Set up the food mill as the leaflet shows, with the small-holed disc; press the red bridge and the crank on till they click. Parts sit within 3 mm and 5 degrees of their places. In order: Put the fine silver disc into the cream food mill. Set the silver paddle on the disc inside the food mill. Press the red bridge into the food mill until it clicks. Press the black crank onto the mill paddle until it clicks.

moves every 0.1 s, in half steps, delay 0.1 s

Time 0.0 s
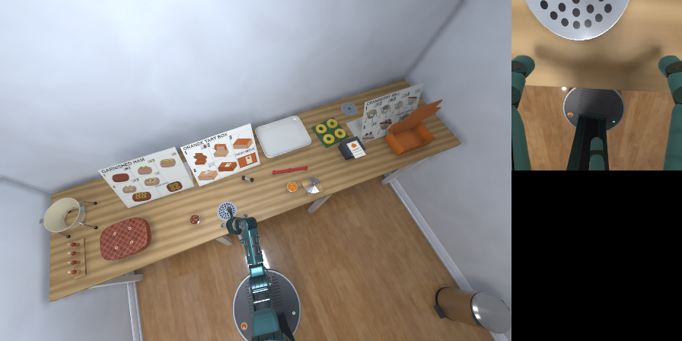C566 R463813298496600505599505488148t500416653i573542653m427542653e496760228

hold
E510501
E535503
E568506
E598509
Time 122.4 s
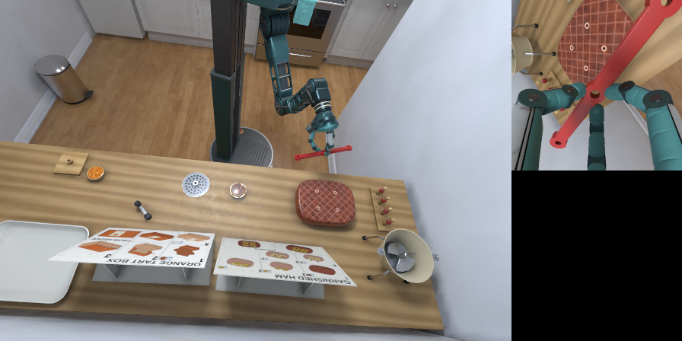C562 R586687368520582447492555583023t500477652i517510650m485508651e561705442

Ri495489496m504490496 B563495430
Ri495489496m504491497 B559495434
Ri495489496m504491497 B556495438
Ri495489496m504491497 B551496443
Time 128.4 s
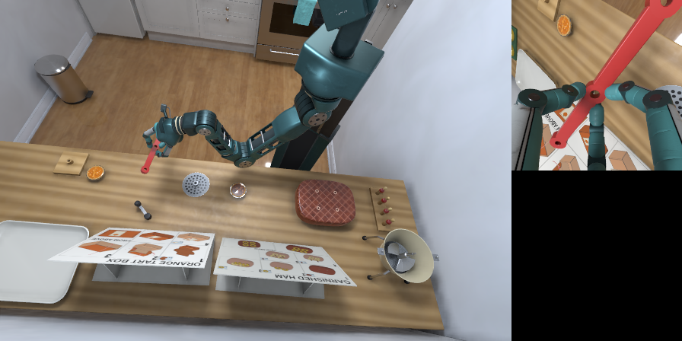C562 R427687366444582492583555489023t500477652i517510650m485508651e508705375

Ri495489496m504490496
Ri495489496m504490496
Ri495489496m504490496
Ri495489496m504491497
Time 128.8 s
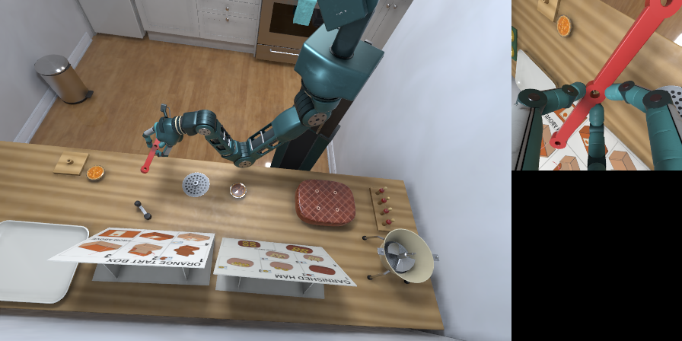C562 R427687366444582492583555489023t500477652i517510650m486508651e508705375

Ri495489496m504491497 B500500500 E503500
Ri495489496m504491497 E515500
Ri495489496m504491496 E537500
Ri495489496m504491496 E564500
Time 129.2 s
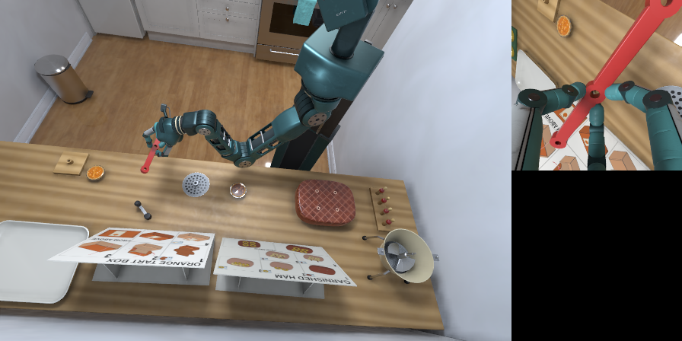C562 R427687366444582492583555489023t500477652i517510650m485508651e508705375

Ri495489496m504491496 E591500
Ri495489496m504491497 E616500
Ri495489496m504491497 E638500
Ri495489496m504491497 E655500
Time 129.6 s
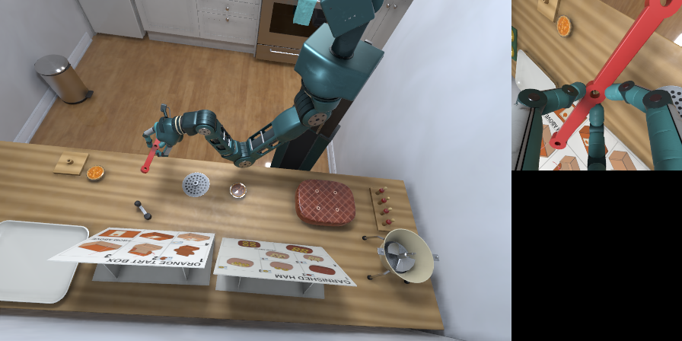C562 R427687366444582492583555489023t500477652i517510650m485508651e508705375

Ri495489496m504491497 E666500
Ri495489496m504491497 E671500
Ri495489496m504491497 E670500
Ri495489496m504491497 E663500
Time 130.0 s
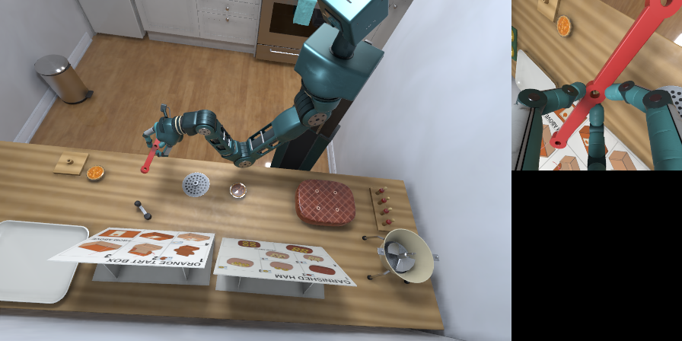C562 R427687366444582492583555489023t500477652i517510650m485508651e508705375

Ri495489496m504491496 E650500
Ri495489496m504491496 E633500
Ri495489496m504491496 E610500
Ri495489496m504491497 E584500
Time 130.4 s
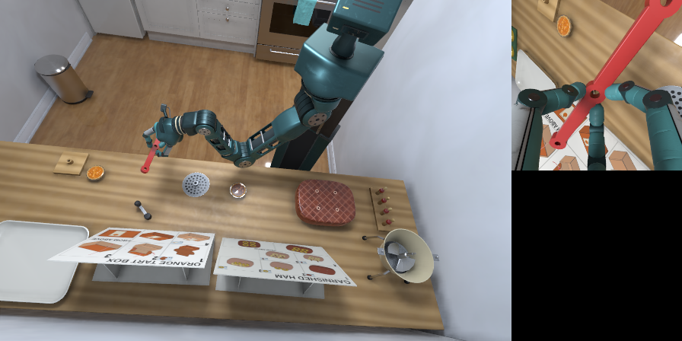C562 R427687366444582492583555489023t500477652i517510650m486508651e508705375

Ri495489496m504491497 E555500
Ri495489496m504491497
Ri495489496m504491497
Ri495489496m504491497
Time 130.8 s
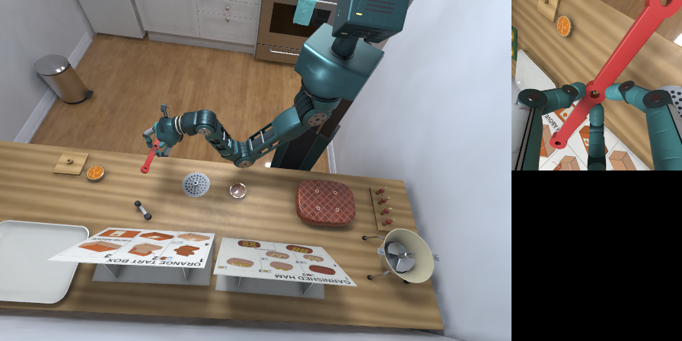C562 R427687366444582492583555489023t500477652i517510650m485508651e508705375

Ri495489496m504491497
Ri495489496m504491497
Ri495489496m504491497
Ri495489496m504491496
R502494486i495489496m504491496
R507486462502498500500i495489496m504491496
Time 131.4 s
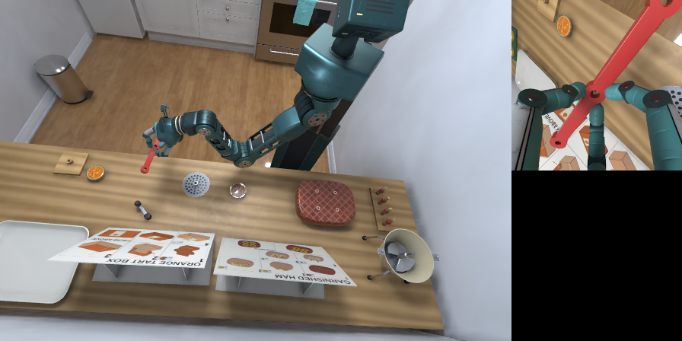C562 R427686365444582492583555489023t500477652i517510650m486508651e507705374

R514478434502494500500i495489496m504491497
R521470405502490500500i495489496m504491497
R526464389500488500500i495489496m504491497
R534464383498488498500i495489496m504491497
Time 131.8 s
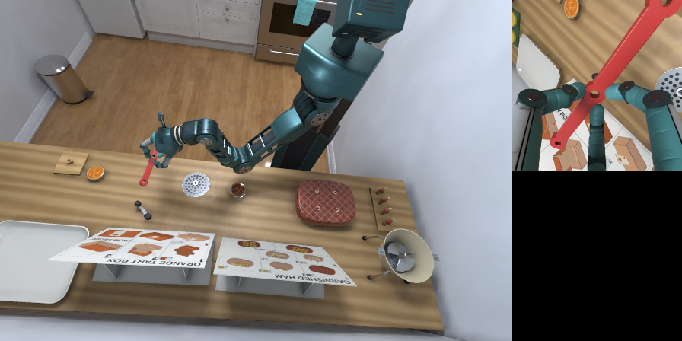C562 R431680346444582489583555495023t500477652i517510650m485508651e506701363

R542464383496486496500i495489496m504491497
R548464384496482496500i495489496m504491497
R552466388496480496500i495489496m504491497
R559468392494480496500i495489496m504491497
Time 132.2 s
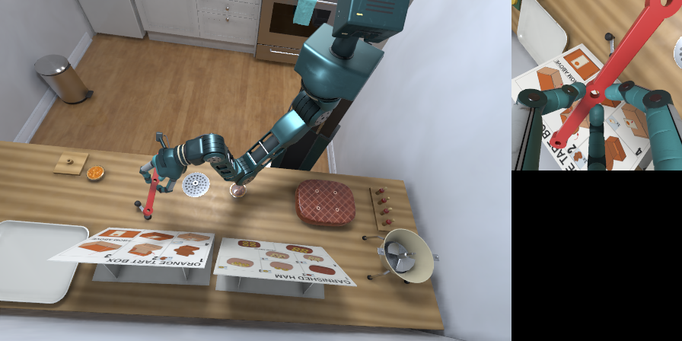C562 R441673320449583480585553504023t500477652i517510650m485508651e507694347

R565468394492480496500i495489496m504491496
R569470398492480496500i495489496m504491496
R573472402492478496500i495489496m504491496
R579472405492478496500i495489496m504491497
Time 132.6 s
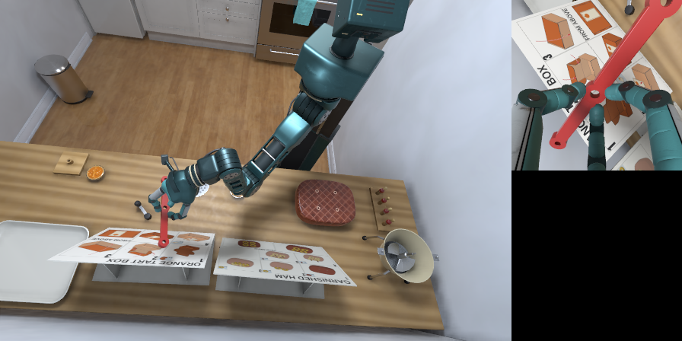C562 R456666297455583468585551514023t500477652i517510650m486508651e513689335

R585474409494478496500i495489496m504491497
R589476413494476496500i495489496m504491497
R593478417494476496500i495489496m504491497
R598478423494476496500i495489496m504491497
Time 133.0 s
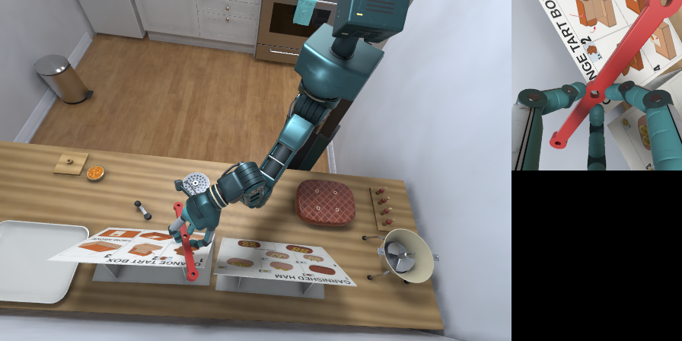C562 R476661277464583457582550527023t500477652i517510650m485508651e523685324

R602480429494476496500i495489496m504491497
R604482433496476496500i495489496m504491497
R608484438496476496500i495489496m504491497
R612484444496476496500i495489496m504491496
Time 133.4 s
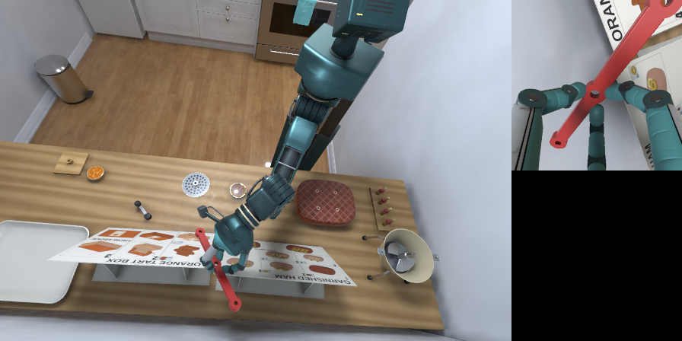C562 R499657262474582449578549539023t500477652i517510650m485508651e535682316

R616488450498476498500i495489496m504491496
R617490454498476498500i495489496m504491496
R619490460500474498500i495489496m504491497
R621492466500474498500i495489496m504491497
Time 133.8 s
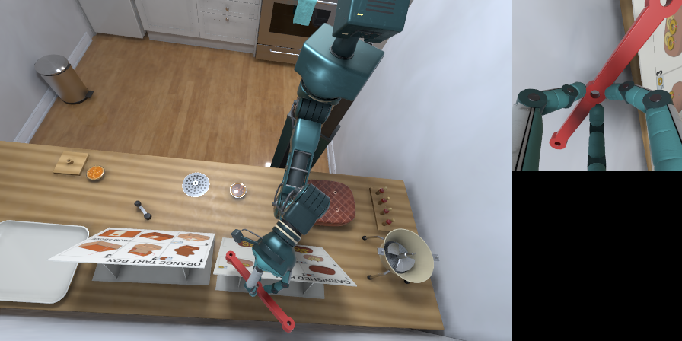C562 R526654251485582444570549553023t500477652i517510650m486508651e549679311

R623496474500476498500i495489496m504491497
R625498480500476498500i495489496m504491497
R628498486502476498500i495489496m504491497
R626500492502476498500i495489496m504491497
